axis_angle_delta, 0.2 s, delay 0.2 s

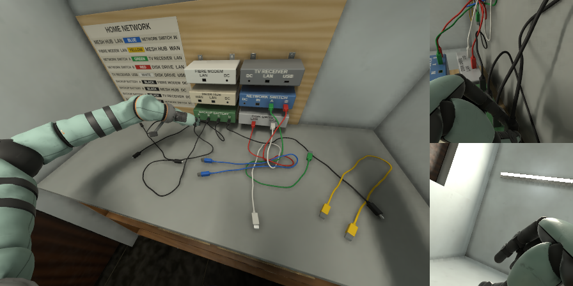R 472 -48 663, 60 71 36, -62 13 77, 16, tips 13 20 104, 13 60 105, 6 36 62. L 667 263 68, 70 1 -71, -2 100 0, 2, tips 13 -29 104, 13 -50 105, 5 -37 56. Base. Head 17 27. Camera 246 28 414, 66 25 -70, 27 -96 -9

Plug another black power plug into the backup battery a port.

right position: 0.1 0.0 0.0; gripper: 1.6; thumb: 0.0 0.1 0.0; index: 0.0 0.0 0.0; middle: 0.0 0.1 -0.1
left position: 1.6 0.0 0.0; rotation: 0.01 0.95 0.31 3.2; gripper: 0.0; thumb: 0.0 -0.4 -0.1; index: 0.1 0.4 -0.1; middle: 0.0 0.0 -0.1
base: 0.0 0.0 0.0
